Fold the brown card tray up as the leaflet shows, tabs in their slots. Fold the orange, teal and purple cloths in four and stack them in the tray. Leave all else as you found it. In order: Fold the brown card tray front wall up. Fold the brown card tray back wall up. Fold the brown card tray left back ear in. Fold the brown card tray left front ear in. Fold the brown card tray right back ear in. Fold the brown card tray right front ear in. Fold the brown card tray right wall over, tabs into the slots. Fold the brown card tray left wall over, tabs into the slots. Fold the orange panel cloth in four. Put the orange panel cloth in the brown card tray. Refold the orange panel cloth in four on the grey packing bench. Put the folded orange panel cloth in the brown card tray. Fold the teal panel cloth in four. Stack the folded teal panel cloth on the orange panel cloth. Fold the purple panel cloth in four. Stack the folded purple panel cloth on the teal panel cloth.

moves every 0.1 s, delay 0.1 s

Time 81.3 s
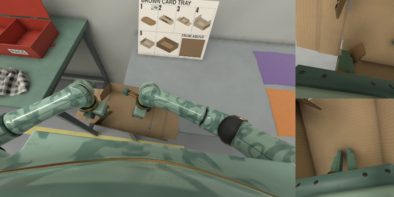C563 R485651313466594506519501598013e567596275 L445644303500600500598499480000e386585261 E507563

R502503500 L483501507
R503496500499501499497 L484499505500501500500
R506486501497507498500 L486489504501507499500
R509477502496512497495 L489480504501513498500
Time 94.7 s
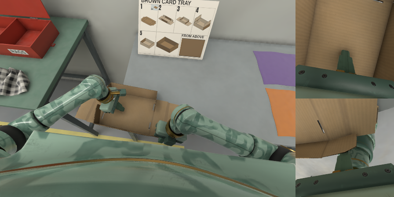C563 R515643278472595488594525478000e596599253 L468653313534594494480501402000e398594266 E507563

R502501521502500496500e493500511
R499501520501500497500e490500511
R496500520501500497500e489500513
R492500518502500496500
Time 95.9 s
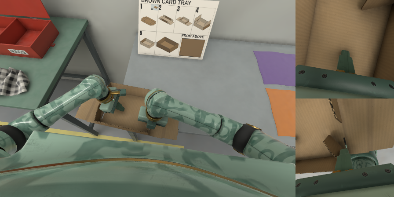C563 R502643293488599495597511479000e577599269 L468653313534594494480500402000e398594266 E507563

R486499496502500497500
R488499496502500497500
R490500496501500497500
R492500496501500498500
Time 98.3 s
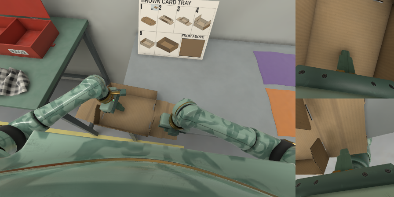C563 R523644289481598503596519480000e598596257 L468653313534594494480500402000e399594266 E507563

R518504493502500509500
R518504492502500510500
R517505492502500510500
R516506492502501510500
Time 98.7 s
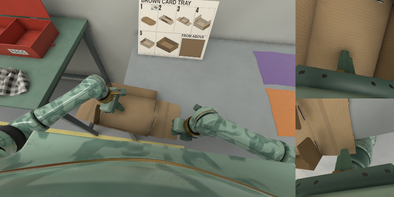C563 R532646285468594507592533481000e610591246 L468653313534594494480500402000e399594266 E507563

R515507491502501510500
R514507491502500510500
R512507492502500510500
R507504495
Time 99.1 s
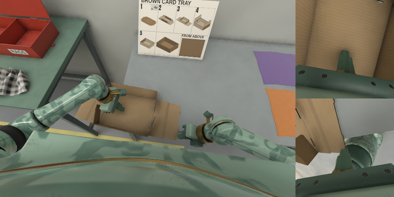C563 R538649282454588509586547482000e620584236 L468653313534594494480501402000e399594266 E507563

R503501499501500502500
hold
L499509499
R499501500
R498508500
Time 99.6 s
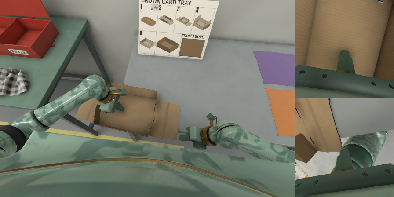C563 R540649281451586510585550483000e623581233 L468653313534594494480501402000e399594266 E507563

R498515501
R497516501
R495514502
R493512502 L499508499
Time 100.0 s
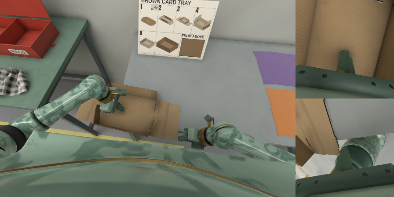C563 R539655281451586510585550483000e621584233 L468653313534594494480500402000e399594266 E507563

R491508502
R493500502
R495493502
R496488502
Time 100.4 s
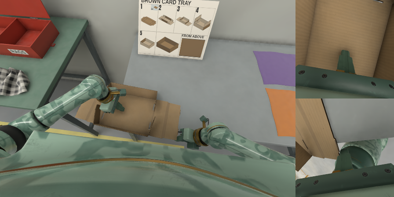C563 R536658281451586510585550483000e618587234 L468653313534594494480500402000e399594266 E507563

R495486502
R494485502500500501500
R492485503500500503500
R491484505501500504500
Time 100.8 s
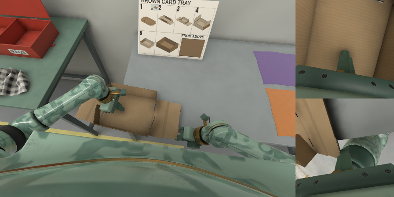C563 R535652282451587510585550483000e618586235 L468653313534594494480500402000e398594266 E507563

R490483507501500505500
R490483510501500505500
R490484512501500505500 L500509499
R489486515501501505500
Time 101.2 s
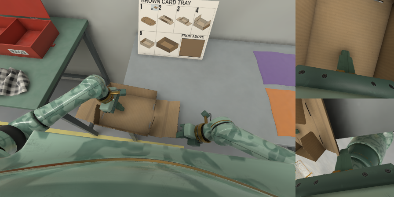C563 R532645283446583511582555483000e619585236 L468653314534594494480501402000e398594266 E507563

R488488517501501505500
R486492520501500505500 L501509497
R485495520501500505500
R484497521501501504500
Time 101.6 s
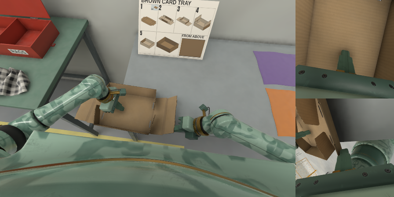C563 R528640289440579512578561484000e618586240 L467653314533594494481501402000e398594266 E507563

R480500523501501504500
R481501521
R483501519
R484502518
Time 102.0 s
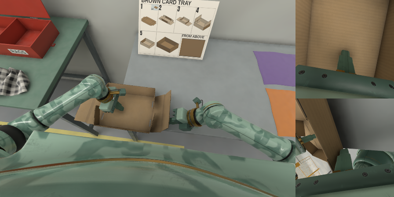C563 R521639298437577512575564484000e613590246 L467653314533594495481501402000e398594266 E507563

R485502516 L504508496
R488502514
R489501512
R490502509
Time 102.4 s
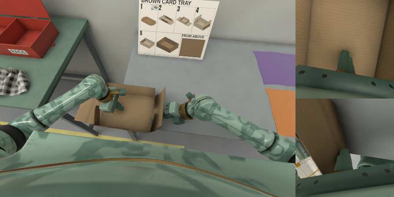C563 R515640304437576512575565484000e607593252 L467653314533594495481501402000e399594266 E507563

R491501506
R493501503
R496501502
hold
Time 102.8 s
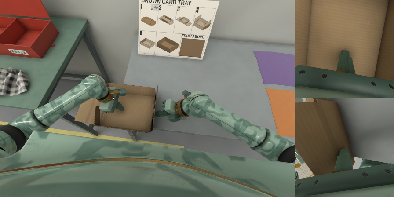C563 R511640306437576513575565484000e603594254 L467653314533594494480501402000e399594266 E507563

hold
hold
R501500501500499500514
R502500501500498500520
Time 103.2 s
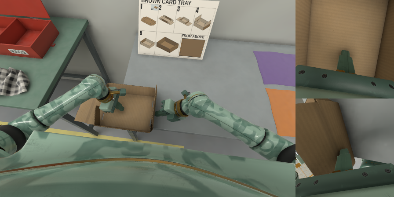C563 R511640306437576513575565484000e603595254 L467653314533594494480501402000e399594266 E507563

R502496501501498500500
R501493500501498500507
R498491500500498500500
R496491501499498500506
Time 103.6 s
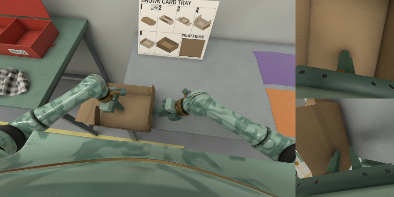C563 R512639307437577511576564487025e604594255 L467653314533594494480501402000e399594266 E507563

R495491501500498500500
R493492501500498501505 L502509496
R492494501500498501500
R491497501500498501506 L502509496
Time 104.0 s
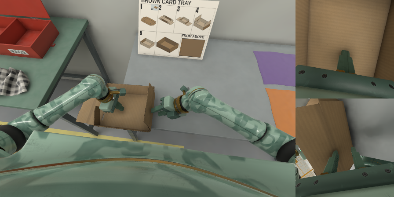C563 R510635307436577509576564490034e603593258 L467652314533594494480501402000e398594266 E507563

R490499501
R489501501500499500505 L503509496
R490503501500500499500 L503508496
R491505501500500497505
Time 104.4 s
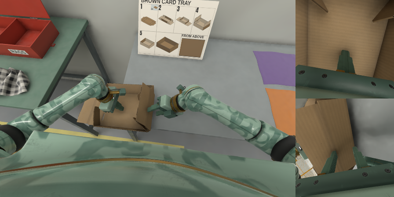C563 R506635307436577508576564491042e600594260 L467652314533594494480501402000e398594266 E507563

R492507501499500496500
R490509501499500494500
R489510501498499491500
R489510501498499488500 L505508496
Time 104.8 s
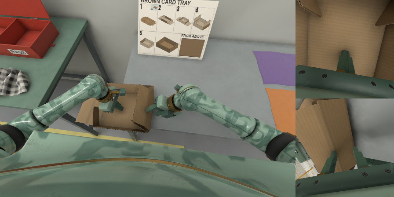C563 R505637308442581508581558490044e597594262 L466652314532595495480501402000e398594266 E507563

R491510501498500486500
R492509500498500486500
R493509501498499486500 L505507497
R495512501498499485497 L504508497
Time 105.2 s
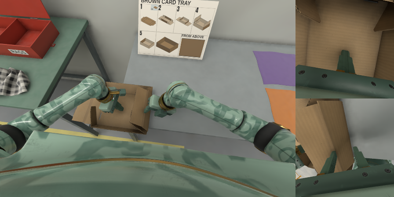C563 R504639308459591505590541489045e591594270 L466653314532595494480501402000e398594267 E507563

R496515500498500484500
R497517500498500485500 L504509498
R499519500498499489500
hold
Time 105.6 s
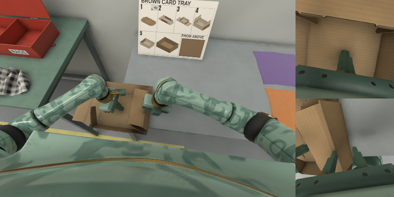C563 R503639309474597504596526488041e584592277 L467653314533594495480501402000e398594267 E507563

hold
hold
hold
L503508498
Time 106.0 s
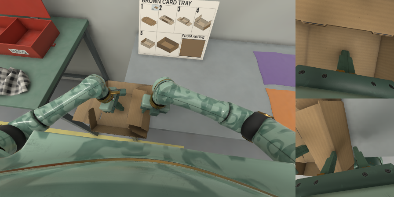C563 R502640308474597504596526489045e583592277 L467653314533594494480501402000e399594267 E507563

hold
R507514499498500494506
hold
hold
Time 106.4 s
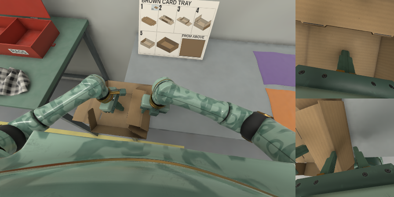C563 R502640308475597504596526489046e582592277 L467653314533594494480501402000e399594266 E507563

R508513499499500495509
R508510499499500497500
R508506499499500499509
R508503499499500501500
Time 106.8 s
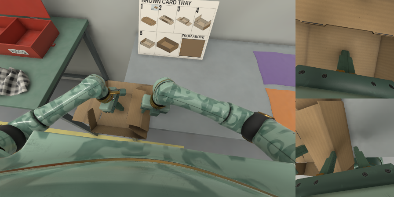C563 R502640308474596504596527489049e583592277 L467653314533594494480501402000e399594266 E507563

R507500499499500503509
R508497499500501504500
R508495498500501505503
R509494499500500506503
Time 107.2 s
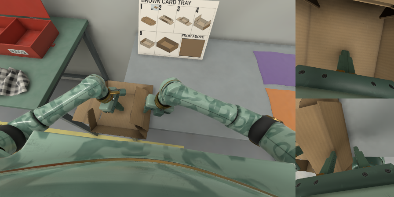C563 R505638308467594505594533489051e587592274 L467653314533594494480500402000e398594266 E507563

R510493499500500506500
R512491499500500505500
R513490498500500504500
R515490499
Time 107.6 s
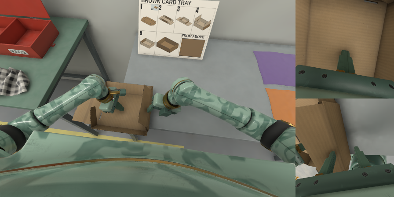C563 R509634307459591505590541489050e595591270 L467653314533594494480500402000e399594266 E507563

R516490499500500501500
R517490499
R517490498
R519492498
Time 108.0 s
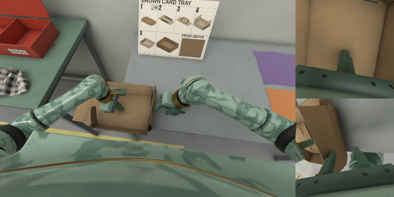C563 R516630306458590505590543489050e602588268 L467653314533594494480500402000e399594266 E507563

R520494498
R518496499
R515498499
R509499499
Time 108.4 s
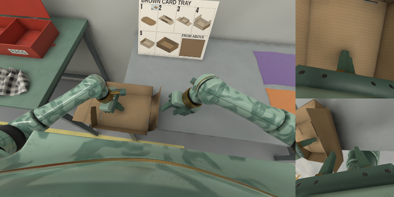C563 R524627305458590505590543489050e609584265 L467653314533594494480500402000e399594266 E507563

hold
hold
hold
R491504502
R481507503
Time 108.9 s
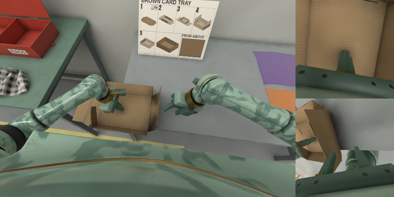C563 R526627305458591505590543489050e611583264 L467653314533594494480500402000e399594266 E507563

R479503503
R482498503
R483496503e485507508
R481497503
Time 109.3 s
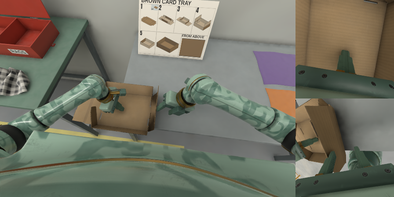C563 R518628306458591505590542489050e604586268 L467653314533594494480500402000e399594266 E507563

R480499503
R481500503500500500503
R483502503500500501503
R484505503501500502505
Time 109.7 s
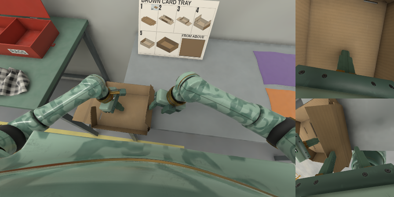C563 R509627307458591505590542489050e597589272 L467653314533594494480500402000e399594266 E507563

R486507502501500503500
R490508501500500503505
R492509501500500503500
R494511501500500504500
